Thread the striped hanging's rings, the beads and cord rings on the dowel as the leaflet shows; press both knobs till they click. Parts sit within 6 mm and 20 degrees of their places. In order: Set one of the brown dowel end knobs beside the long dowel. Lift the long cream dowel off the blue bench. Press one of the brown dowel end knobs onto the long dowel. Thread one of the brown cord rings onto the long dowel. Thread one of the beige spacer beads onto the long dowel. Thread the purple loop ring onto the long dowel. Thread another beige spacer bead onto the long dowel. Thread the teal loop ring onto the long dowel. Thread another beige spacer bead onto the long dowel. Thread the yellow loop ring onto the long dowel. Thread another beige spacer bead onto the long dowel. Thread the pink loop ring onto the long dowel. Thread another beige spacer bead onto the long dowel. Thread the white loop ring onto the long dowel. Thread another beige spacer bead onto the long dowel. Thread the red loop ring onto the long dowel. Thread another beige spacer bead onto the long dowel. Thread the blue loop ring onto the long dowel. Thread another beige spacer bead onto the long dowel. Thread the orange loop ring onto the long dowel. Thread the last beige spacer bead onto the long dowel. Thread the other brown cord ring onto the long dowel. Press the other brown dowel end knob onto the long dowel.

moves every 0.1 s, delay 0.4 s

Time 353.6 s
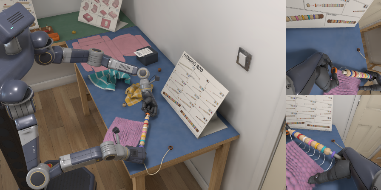C539 R486788489507588548600492501036t560487615i521542564m505533587r491537559l485524569e384757436 L496777549470529409438422495009t518471607i518437608m506456564r490458558l478458553e421728621

L499496500495494507500
L498497500497497504500
hold
hold
Lt499498498r500499499
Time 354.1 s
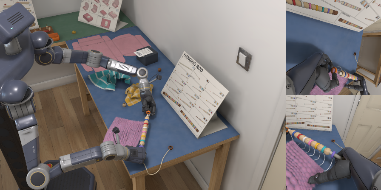C539 R486788489507588548600492501036t560487615i521542564m505533587r491537559l485524569e384757436 L497773549483509402454411500009t518471607i518437608m506456564r490458558l478458553e418731622

hold
hold
L499498497500499500500
L499497493500498500500
L498498491500498500500
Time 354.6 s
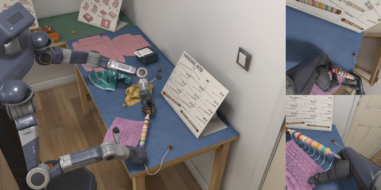C539 R486788489507588548600492501036t560487615i521542564m505533587r491537559l485524569e384757436 L497773549485507401457410500009t517471607i518437608m506456564r490458557l478458553e418731622

L497499490
L497500490
L497500490
L497500490t501496498
L497500488
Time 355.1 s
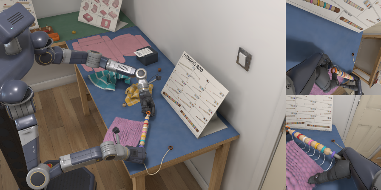C539 R486788489507588548600492501036t560487615i521542564m505533587r491537559l485524569e384757436 L497772545487507401457410499009t517471607i518437608m506456564r490457557l478458553e418732622

L497500487
L497500488
L497500493
hold
hold
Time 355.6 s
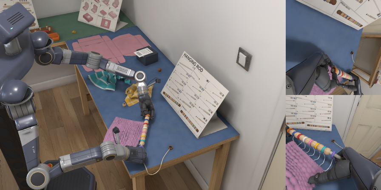C539 R486788489507588548600492501036t560487615i521542564m505533587r491537559l485524569e384757436 L496773539487507401457410499009t518471607i518437608m506456564r490457557l478458553e418733620

hold
hold
hold
hold
hold
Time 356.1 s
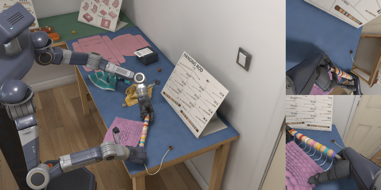C539 R486788489507588548600492501036t560487615i521542564m505533587r491537559l485524569e384757436 L496773537487507401457410499009t518471607i518437608m506456564r490457557l478458553e419733619

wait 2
Li501506498
Lt500498498i501504498m500500501r500501501l501501500
Lt499502501i500498499m500501505r500502503l500500502
L499499501t499506501i499493499m500501509r500502507l500501504
Lt499507500i499492500m500501508l500501503
Lt499505499m500500505l500501502
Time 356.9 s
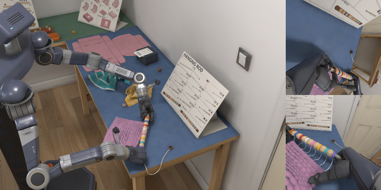C539 R486788489507588548600492501036t560487615i521542564m505533587r491537559l485524569e384757436 L496773537487507401457410499009t518471607i518437609m506456564r490457557l478458553e419733619

Lr500500502l500500502
Lr500500502l500500502
hold
hold
Ll501501502
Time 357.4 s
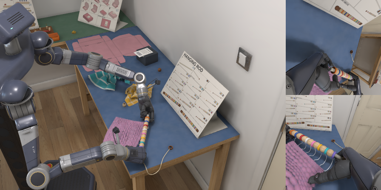C539 R486788489507588548600492501036t560487615i521543564m505533587r491537559l485524569e384757436 L496773537487507401457410499019t517477607i517429608m506457574r490460564l478460556e418733619

L500499508e501496502
L502498519l501501501
L503496524502499501500
L502496522505498503500
L501495517509496505500
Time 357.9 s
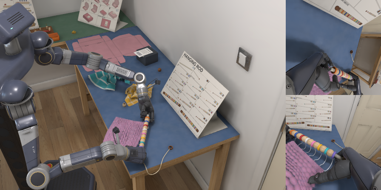C539 R486788489507588548600492500036t560487615i521542564m505533587r491537559l485524569e384757436 L496773537487507401457410500020t517478606i517429608m506457574r490460566l478460559e418732620

L499495513512494507500
L499494511514493508500
L500494511514493508500
L500494510515493509500e511470499
L499495510515493509500e512469496
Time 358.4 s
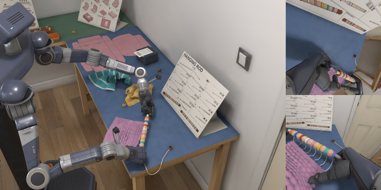C539 R486788489507588548600492501036t560487615i521542564m505533587r491537559l485524569e384757436 L497771548491516402462408489020t517478606i517429608m506457574r490460566l479461559e418726625

L499494510515493509500
L500494509515493509500
L500495509515493509500
L500495509514493509500
L500495510515493509500
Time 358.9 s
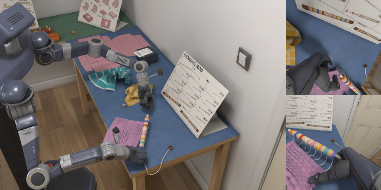C539 R486788489507588548600492501036t560487615i521542564m505533587r491537559l485524569e384757436 L498770555499541409482410460020t517478606i517429608m506457574r490460566l479461559e423711625

L500495509515493508500
L500495509515493508500
L500495509515493509500
L496497509515493509500
L491500511515493509500
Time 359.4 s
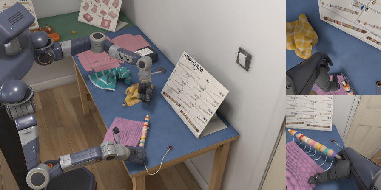C539 R486788489507588548600492501036t560487615i521542564m505533587r491537559l485524569e384757436 L498768560502565424504424435020t517478606i517429608m506457574r490460566l479461559e430701616

L482504513515493509500e504495485
L472509514514493509500e501496496
L466513515514493509500e499499502
L463515517515493509500e499501503
L462515517515493509500
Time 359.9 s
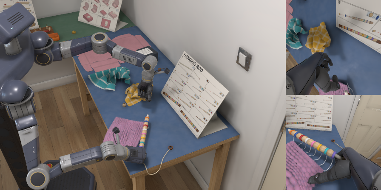C539 R486788489507588548600492501036t560487615i521542564m505533587r491537559l485524569e384757437 L496768567498583445525447419020t517478606i517429608m506457574r490460566l479461559e434696605

L461515516515493509500
L463515516514493509500
L465514515513494509500
L472511512511495507500
L480508508508497505500e501503496
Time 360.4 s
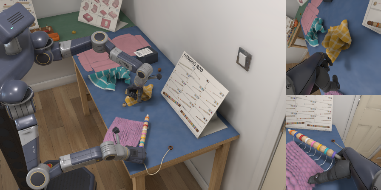C539 R486788489507588548600492501036t560487615i521542564m505533587r491537559l485524569e384757436 L477776575489594468543476413020t517478606i517429608m506457574r490460566l479461559e433697608

L489504505504498503500e501502497
Re502498497 Le501502498
hold
hold
hold
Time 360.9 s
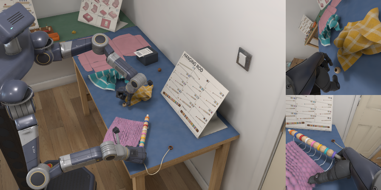C539 R486788489507588548600492501036t560487615i521542564m505533587r491537559l485524569e384757436 L462782582479597486553499415020t517478606i517429608m506457574r490460566l479461559e433700609

hold
hold
L499507500
L499515500501500499500
L499516500
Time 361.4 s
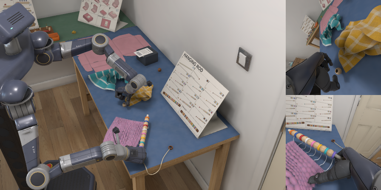C539 R486788489507588548600492501036t560487615i521542564m505533587r491537559l485524569e384757436 L462782582478597486553500415020t517478606i517429608m506457574r490460566l479461559e433700609

L500511500
L500507500
L499504500
hold
hold
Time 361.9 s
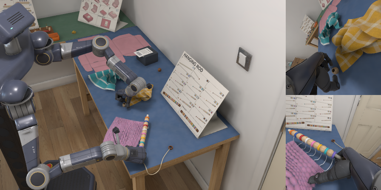C539 R486788489507588548600492501036t560487615i521542564m505533587r491537559l485524569e384757436 L462788582479597487553500415020t517478606i517429608m506457574r490460566l479461559e433704607

hold
Lt501495500i500505500
hold
Li500505500
Lt500498500i501505500
Li501505500
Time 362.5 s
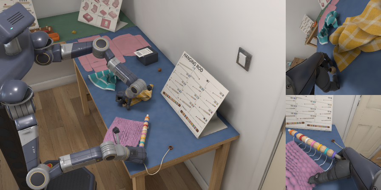C539 R486788489507588548600492501036t560487615i521542564m505533587r491537559l485524569e384757436 L462790582479597487553500415020t517478606i517429608m506457574r490460566l479461559e433704607

Lt500498500i501506500
Lt500501499i500501499
Lt500498499i500502498m500500498r500500498l500500498
L499500500m500500497r500500497
Lt500496499i500504499m500500497l501500497
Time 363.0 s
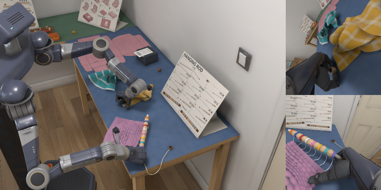C539 R486788489507588548600492501036t560487615i521542564m505533587r491537559l485524569e384757436 L462790582479597487553500415011t517473607i518437608m506457574r490460566l479461559e433704607

Lm500500497r500500497
Lm500500497r500500497l501500498
Li501505498m500500497l500500498
L499495501m500500497r500500497l500500498
R498498501501499499500 L499487500m500500497l500499498
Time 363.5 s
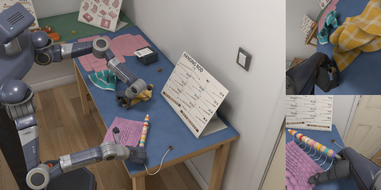C539 R486788489507588548600492501036t560487615i521542564m505533587r491537559l485524569e384757436 L462790582479597487553500415010t517471606i518437608m506457571r490460563l479461557e433704607

R498498502502499498500 L500482499498502499500r500499498
L502483497495504498500
L505486495492506496500m500499499l500499499e498487509
R499499500 L508491492489508494500r499499499e497487509
L509495491488509493500e494492514
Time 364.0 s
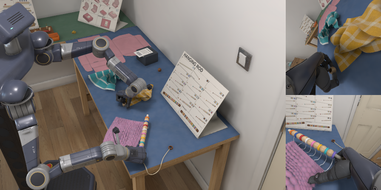C539 R486788489507587549600491501036t560487615i521542564m505533587r491537559l485524569e383757436 L462786582479597486553500415009t517471606i518437608m506457566r491460559l479460554e433702608

L509496491487510492500e494495515
L510497491486510492500
L510497490486510492500
L510497490487510492500
L509497490487511492500
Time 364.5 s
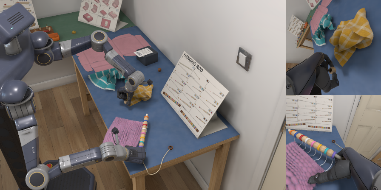C539 R486788489508587549600491501036t560487615i521542564m505533587r491537559l485524569e383757436 L466781577486595472540479411009t517471606i518437608m506456565r490459558l479459553e430696615

L510497490486511493500
L510497491486510493500
L510497491486510492500
L510497490487510492500
L510498490487510492500e494509509
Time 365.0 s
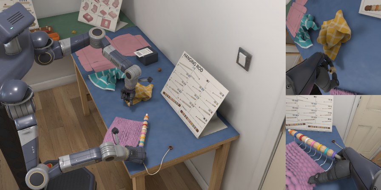C539 R486788489507587549600491501036t560487615i521542564m505533587r491537559l485524569e383757436 L473779571491587451516453413009t517471606i518437608m506456565r490459558l479459553e426697623

L511498490486510492500e493511509
L511497490486510492500e493515508
L510497489486510492500e494517506
L510498489487510492500e495518504
L511498490487510492500e496518502
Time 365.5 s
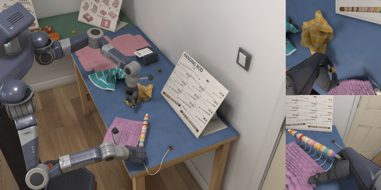C539 R486788489508587549600491501036t560487615i521542564m505533587r491537559l485524569e383757436 L479778565492573432492432427009t517471606i518437608m506456565r490459558l479459553e422702629

L511497490486510492500
L511497489486510492500
L511498489487510493500
L511498489487510493500
L511498489486510492500
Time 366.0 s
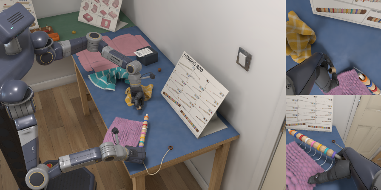C539 R486788489508587549600491501036t560487615i521542564m505533587r491537559l485524569e383757436 L485776558486555418469419450009t517471606i518437608m506456565r490459558l479459553e419712631

L511498488486510492500
L511498489487510492500
L510497489488509492500
L508498491490507494500
L505499493493505496500
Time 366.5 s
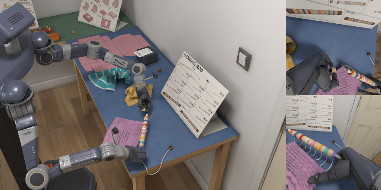C539 R486788489508587549600491501036t560487615i521542564m505533587r491537559l485524569e383757436 L492774552476536410450416480009t517471606i518437608m506456565r490459558l479459553e419724626

L502499496496503497500
hold
hold
hold
hold
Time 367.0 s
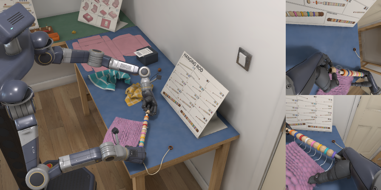C539 R486788489508587549600491501036t560487615i521542564m505533587r491537559l485524569e383757436 L496773547467522408440420502009t517471606i518437608m506456565r490459558l479459553e422729618

hold
L499495501499501500500
L498491502499502500500
L498491502500502500500
L499494501
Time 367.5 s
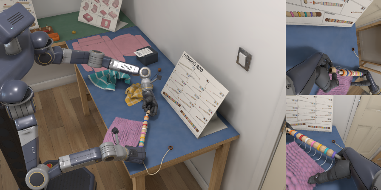C539 R486788489508587549600491501036t560487615i521542564m505533587r491537559l485524569e383757436 L496773547466522408439421503009t517471606i518437608m506456565r490459558l479459553e422729618

L499496500500501500500
hold
hold
hold
hold
